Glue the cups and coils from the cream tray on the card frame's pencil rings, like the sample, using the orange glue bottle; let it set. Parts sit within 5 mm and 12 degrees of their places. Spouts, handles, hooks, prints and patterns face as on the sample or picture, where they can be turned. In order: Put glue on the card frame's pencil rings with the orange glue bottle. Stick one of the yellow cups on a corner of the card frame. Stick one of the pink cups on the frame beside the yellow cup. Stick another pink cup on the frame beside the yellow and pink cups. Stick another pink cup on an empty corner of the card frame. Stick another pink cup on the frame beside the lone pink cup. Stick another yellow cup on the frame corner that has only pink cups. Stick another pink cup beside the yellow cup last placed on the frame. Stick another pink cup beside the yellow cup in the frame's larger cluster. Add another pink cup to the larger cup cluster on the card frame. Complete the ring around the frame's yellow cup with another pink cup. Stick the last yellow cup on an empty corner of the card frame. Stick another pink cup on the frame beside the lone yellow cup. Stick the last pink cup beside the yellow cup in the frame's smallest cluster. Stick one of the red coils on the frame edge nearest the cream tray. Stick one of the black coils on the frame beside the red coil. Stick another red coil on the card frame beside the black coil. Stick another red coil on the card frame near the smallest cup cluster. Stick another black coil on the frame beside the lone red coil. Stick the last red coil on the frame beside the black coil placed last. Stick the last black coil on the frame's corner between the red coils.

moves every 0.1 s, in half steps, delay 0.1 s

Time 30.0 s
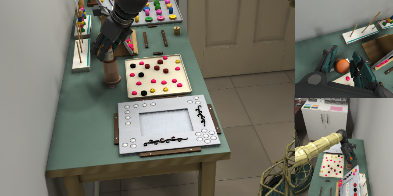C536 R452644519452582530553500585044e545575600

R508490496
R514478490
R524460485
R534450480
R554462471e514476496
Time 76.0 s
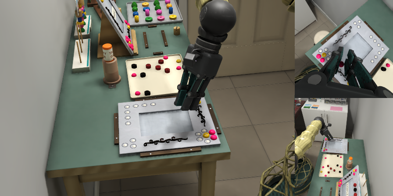C536 R515652447466591475440500580015e532580580

R536520415498482499500
R528528433500482500500
R517530461499488502500
R508526482497492501500
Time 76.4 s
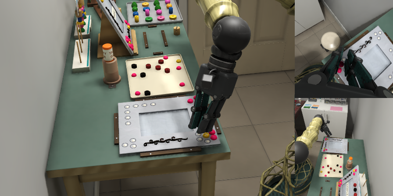C536 R521657432469591472432499573015e527581566

R504516493
hold
hold
hold
R498508499
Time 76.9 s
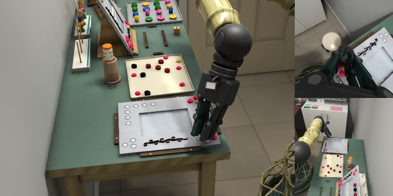C536 R522659431469590470430500572015e526582565

R498516499
R498520499
R498516499
R500512500
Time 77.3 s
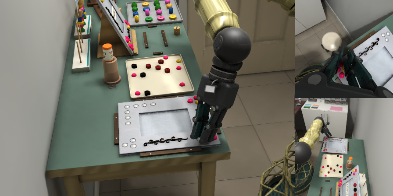C536 R521662431469590470430500572015e525584565

R500510500
hold
R500502500500498500505
hold
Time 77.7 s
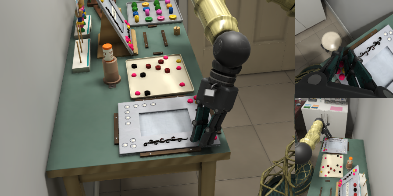C536 R521664431469590470430500572015e525585565

hold
hold
R501498498
R500488500
R501472503500502500500
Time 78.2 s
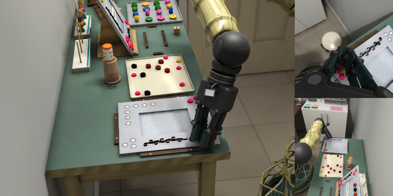C536 R521664431470590470430500571020e525584565

R498456518500508500500e513482519
R492446537500512500500
R487454567500520500500
R482470593501528498503
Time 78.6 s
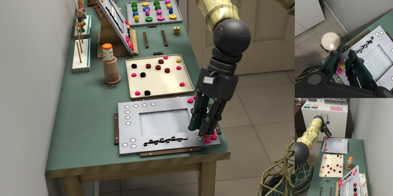C536 R520654437468590472435500576020e530579573

R480484607500532500500
R479494611502532501500e542494585
R479500609503532499500
R479500611501532498500
